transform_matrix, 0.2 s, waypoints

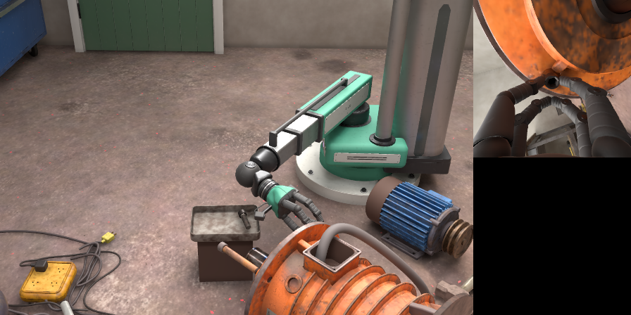R 227 753 298, -72 67 -18, -3 -29 -96, 17, tips 19 -16 145, 18 17 147, -18 3 143, -18 -7 144. Camera 349 1907 1184, 6 -86 -51, -100 -6 -1
matrix: 0.697 -0.031 -0.717 0.227 0.679 -0.292 0.673 0.753 -0.230 -0.956 -0.183 0.298; gripper: 0.017; thumb: 0.019 -0.016 0.145; index: 0.018 0.017 0.147; middle: -0.018 0.003 0.143; ring: -0.018 -0.007 0.144

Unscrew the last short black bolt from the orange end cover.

matrix: 0.696 -0.005 -0.718 0.226 0.689 -0.274 0.671 0.752 -0.200 -0.962 -0.187 0.296; gripper: 0.018; thumb: 0.019 -0.018 0.146; index: 0.018 0.019 0.146; middle: -0.018 0.005 0.143; ring: -0.018 -0.008 0.144
